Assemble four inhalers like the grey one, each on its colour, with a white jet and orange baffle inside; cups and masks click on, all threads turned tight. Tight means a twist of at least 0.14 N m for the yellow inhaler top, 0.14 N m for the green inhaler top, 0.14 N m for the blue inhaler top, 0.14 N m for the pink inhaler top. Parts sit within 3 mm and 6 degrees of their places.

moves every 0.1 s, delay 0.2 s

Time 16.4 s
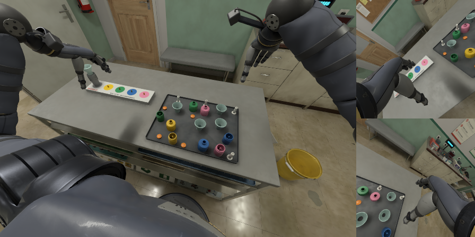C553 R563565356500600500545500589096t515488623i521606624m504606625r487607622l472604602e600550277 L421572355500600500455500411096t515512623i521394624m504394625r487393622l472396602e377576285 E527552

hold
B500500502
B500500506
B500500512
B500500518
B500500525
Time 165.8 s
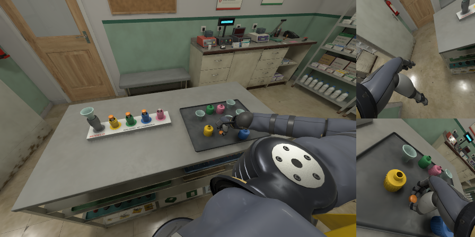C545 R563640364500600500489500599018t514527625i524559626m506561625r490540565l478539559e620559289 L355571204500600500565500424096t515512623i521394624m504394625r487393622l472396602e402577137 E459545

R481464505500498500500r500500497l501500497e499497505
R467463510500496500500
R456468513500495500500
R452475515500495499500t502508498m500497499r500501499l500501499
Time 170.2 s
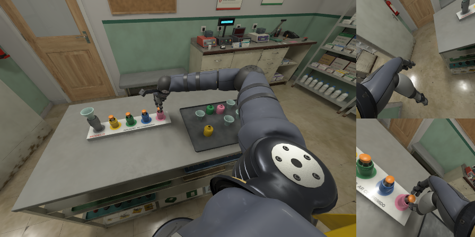C545 R475615392500600500458500591028t514523625i524565626m506566625r490541561l479540555e562552349 L355572204500600500565500424096t515512623i521394624m504394625r487393622l472396602e402577137 E459545

R549495510t501481500i500522500m500521500r500499503l500500502
R554499511t500488500r500500502
R555501512t500496500i500506500r500500502l500500501
R554502512l500500501
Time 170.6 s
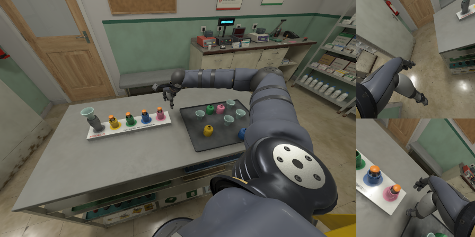C545 R493612396500600500458500591073t515502624i524591626m506590625r490540564l478540558e578552342 L355572204500600500565500424096t515512623i521394624m504394625r487393622l472396602e402577137 E459545

R553504511
R554506511499501500500l501499502
R554507512
R554507512
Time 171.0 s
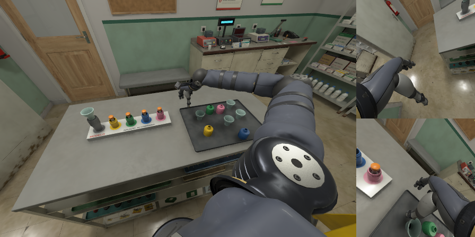C545 R520614402500600500459500591075t515502625i524592626m506591625r491540565l479540559e593554333 L355572204500600500565500424096t515512623i521394624m504394625r487393622l472396602e402577137 E459545

R554508511
R553510511
R549512511e513504484
R543513509e509504488
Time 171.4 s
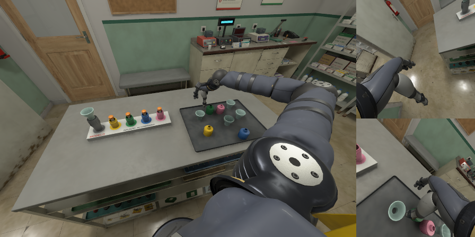C545 R540617406500600500459500591075t515502625i524592626m506591625r491540566l479539560e602555324 L355572204500600500565500424096t515512623i521394624m504394625r487393622l472396602e402577137 E459545

R530512507e505502493
R518511504e502500497
R508507502e500500499
Re499500499
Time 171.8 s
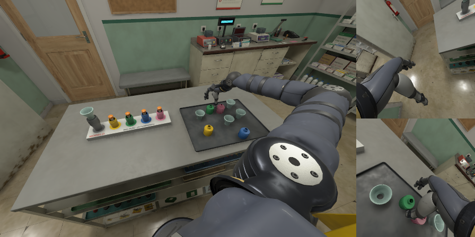C545 R554622409500600499459500591075t515502625i524592626m506591625r491540566l479539560e604555320 L355571204500600500565500424096t515512623i521394624m504394625r487393622l472396602e401577137 E459545

hold
hold
hold
hold
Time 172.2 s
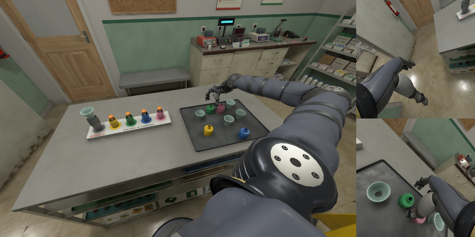C545 R554623409500600500459500591075t515502625i524592626m506591625r491540566l479539560e604555321 L355571204500600500565500424096t515512623i521394624m504394625r487393622l472396602e401577137 E459545

hold
R499500500
hold
hold
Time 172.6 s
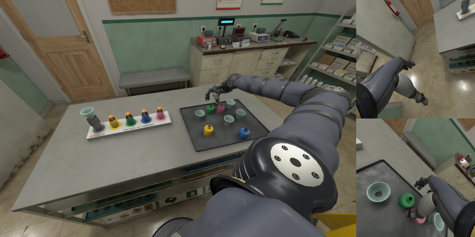C545 R554623409500600500459500591075t515502625i524592626m506591625r491540566l479539560e604555321 L355571204500600500565500424096t515512623i521394624m504394625r487393622l472396602e401577137 E459545

hold
R500510499t500504500i500496500m500495500
R499520499
R499523500m500495500
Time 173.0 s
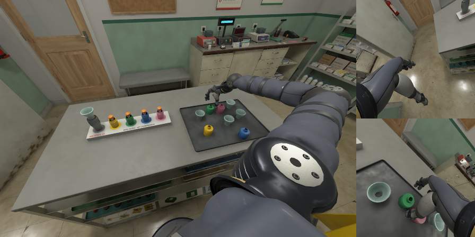C545 R554624409500600500459500591074t515502625i524592626m506591625r491540566l479539560e604555321 L355571204500600500565500424096t515512623i521394624m504394625r487393622l472396602e401577137 E459545

R500521500t500504500i500497500m500495500
R500517500t500504500i500496500m500495500
R501513500m500495500
R500506500t500504500i500496500m500495500
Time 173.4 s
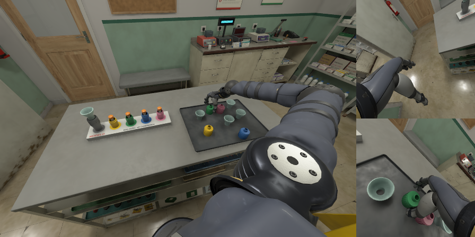C545 R554633409500600499459500591063t515507625i524587626m506584625r491540566l479539560e602555323 L355571204500600500565500424096t515512623i521394624m504394625r487393622l472396602e401577137 E459545

Rt500504500i500496500m500495500
Rt500504500i500496500m500495500
Rt500504500i500495500m500495500
Rt500504500i500495500m500495500
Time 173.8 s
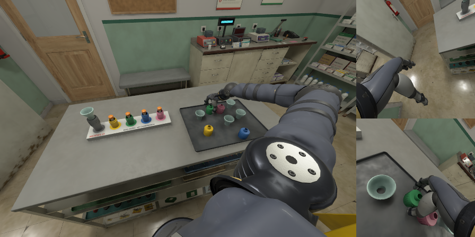C545 R554635409500600500459500591053t515512625i524582626m506578625r491540566l479539560e602556324 L355571204500600500565500424096t515512623i521394624m504394625r487393622l472396602e401577137 E459545

R501500500t500504500i500495500m500495500
Rt500504500i500495500m500498500
Rt500499500i500494500m500501500
R499498500i500494500m500501500
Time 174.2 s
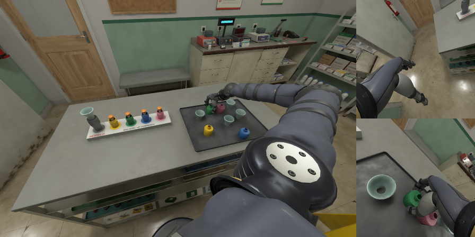C545 R554635409500600500459500591046t515514625i524576626m506574626r491540566l479539560e602556324 L355571204500600500565500424096t515512623i521394624m504394625r487393622l472396602e401577137 E459545

R496486499i500494500
R491472498500498500500t500506499i500498499m500497499
R480463495500494500500t501513499i500498499m500494499r499501498l500500498
R468461492500490500500t501519497i499496498m500492498r500500497
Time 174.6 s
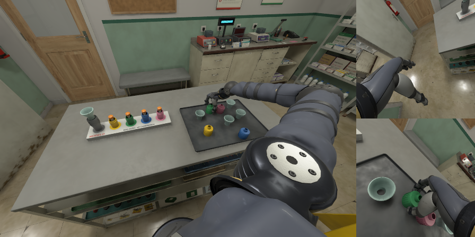C545 R551627408500600500457500590044t515514624i524572626m506574625r491540566l479539560e603555322 L355571204500600500565500424096t515512623i521394624m504394625r487393622l472396602e401577137 E459545

R459466490500488500500t501516498i499493499l501500497
R453472489500486500500t501516498i499491499m500492498r500500497
R450478489500485500500t501515498m500491498r500500497l501500497
R449482488500485500500
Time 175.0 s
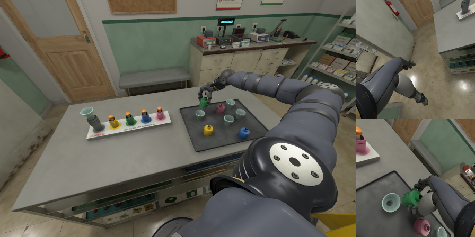C545 R533613404500600500441500581042t515516624i524572626m506574625r490540562l479539557e601555325 L355571204500600500565500424096t515512623i521394624m504394625r487393622l472396602e401577137 E459545

R448485487500484500500t501513498i499493498m500493498r500500497l500500498e480495519
R448487487500484500500l500500498e477492520 Le501499499
R448489488500484501500r500501497l500500498
R447490488500484501500i499494499l500501498
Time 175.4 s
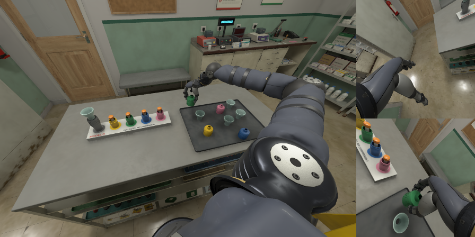C545 R514608399500600500426500567042t515515624i524572625m506573625r491540559l479540554e593553333 L355572204500600500565500424096t515512623i521394624m504394625r487393622l472396602e402577137 E459545

R447493487499484500500
R447495487500484500500
R446495487500484500500t501512498i499495499m500495498r499501499l500501499
R446496487500484500500e460493518
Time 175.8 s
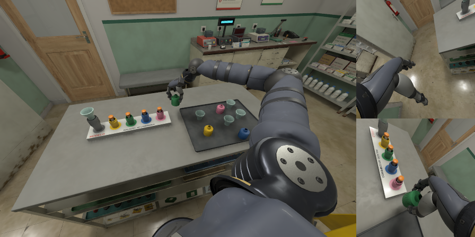C545 R491605394500600500412500547042t515515624i524572625m506573625r491541557l479540552e580551341 L355571204500600500565500424096t515512623i521394624m504394625r487393622l472396602e402577137 E459545

R446497487500484501500r499501499l500501499
R447498488500484501500i499494499m500494499r500502499
R447500487500484500500t502514499m500493499
R447501487500484500500t502515498i499493499m500492498
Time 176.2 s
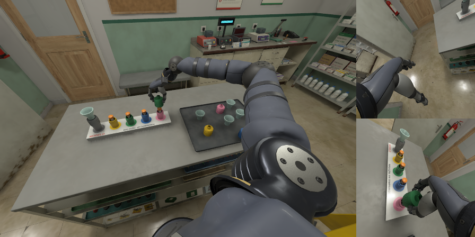C545 R468603389500600500403500524042t515516624i524572625m506573625r490542556l478542551e562549349 L355571204500600500565500424096t515512623i521394624m504394625r487393622l472396602e402577137 E459545

R446501487500484501500t502516498i499492499
R447503487500484501500e448504503
R451506488500485500500
R457507489501487500500t501516497
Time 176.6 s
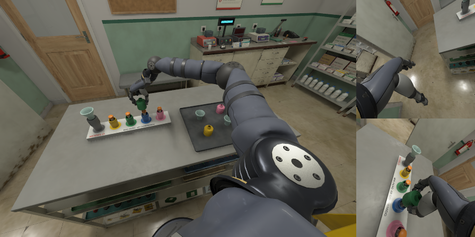C545 R444604383500600499400500500042t516516625i524572626m506573625r490543556l478542551e540551352 L355571204500600500565500424096t515512623i521394624m504394625r487393622l472396602e402577137 E459545

R470508492501491500500
R483506496500495501500
R493504499500498501500t500513498i499493498m500493498
R497502500t500511499i499494499m500494499
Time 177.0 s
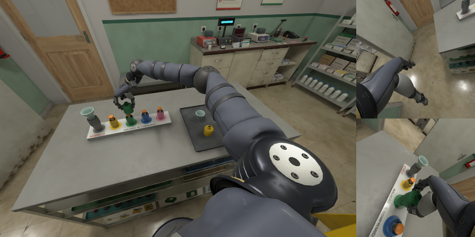C545 R431607380500600500401500486042t516516624i524572626m506573625r490543556l478542551e525555350 L355572204500600500565500424096t515512623i521394624m504394625r487393622l472396602e402577137 E459545

hold
R499500500i499495499
hold
hold
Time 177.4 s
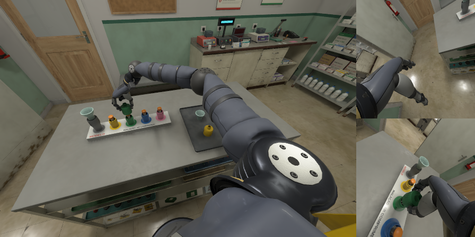C545 R429608380500600500401500485042t515515625i524572626m506573626r490543556l478542551e523555350 L355571204500600500565500424096t515512623i521394624m504394625r487393622l472396602e402577137 E459545

hold
hold
hold
R501500500
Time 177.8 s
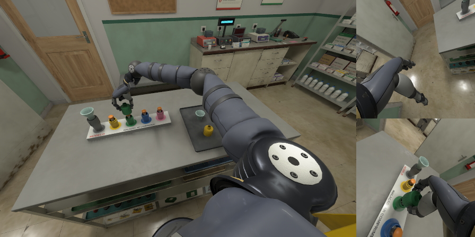C545 R429608380500600500401500485042t515515625i523572626m506573626r490543556l478542551e523555350 L355571204500600500565500424096t515512623i521394624m504394625r487393622l472396602e402577137 E459545

hold
hold
hold
R499501499503499498500
